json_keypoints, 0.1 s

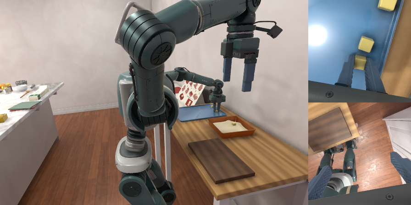R 294 -295 432, 0 0 -100, 0 -100 0, 110. L 552 457 21, 0 1 -100, 100 6 0, 20. Base. Camera 36 -797 563, 3 94 -33, 100 -5 -5
{"right": {"points": [293.9, -294.9, 552.4, 294.1, -229.8, 432.4, 294.0, -359.8, 432.3]}, "left": {"points": [552.1, 456.2, 140.5, 572.3, 458.1, 20.5, 532.0, 455.8, 20.5]}, "base": [0.0, 0.0, 0.000]}

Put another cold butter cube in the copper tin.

{"left": {"points": [552.2, 456.2, 140.6, 570.8, 458.1, 20.6, 533.5, 455.9, 20.6]}, "base": [-0.2, -0.1, 0.000]}
